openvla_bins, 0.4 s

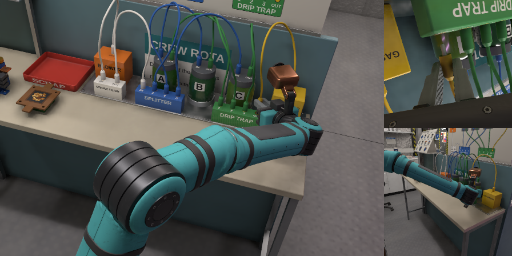R 210 -77 1236, -34 -44 83, -94 18 -30, 14. Camera 860, 7 -74 -67

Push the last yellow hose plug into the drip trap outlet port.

128 136 135 131 126 127 0
